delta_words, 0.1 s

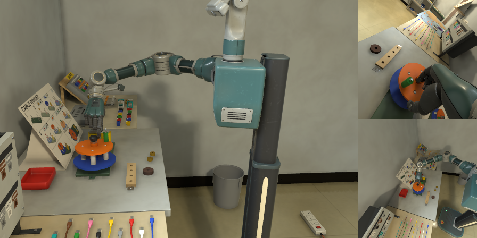R -316 503 1279, 0 100 -1, 10 -1 -100, 34, tips 15 12 124, 15 79 125, 6 43 74, -10 40 66, -21 39 59. Base. Camera 1456, 1 32 95, 100 -3 0

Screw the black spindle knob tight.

R right 8 up 1 near 23 tipaway 0 open 2t500500500i500503500m500500500r500500500l499500500 B500500500
